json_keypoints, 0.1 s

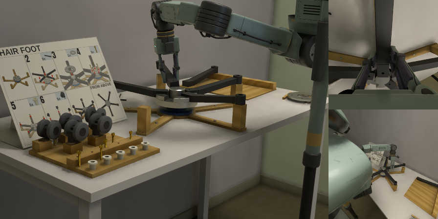R 687 134 111, -8 -11 -99, -58 -80 13, 32. Base. Camera -555 1611 513, 63 -73 -26, -75 -66 3
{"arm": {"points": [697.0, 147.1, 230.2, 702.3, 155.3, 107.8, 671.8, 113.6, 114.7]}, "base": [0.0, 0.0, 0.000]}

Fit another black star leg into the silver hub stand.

{"arm": {"points": [696.8, 147.4, 227.1, 693.2, 142.6, 106.9, 681.5, 126.6, 109.5]}, "base": [-0.1, 0.0, 0.000]}
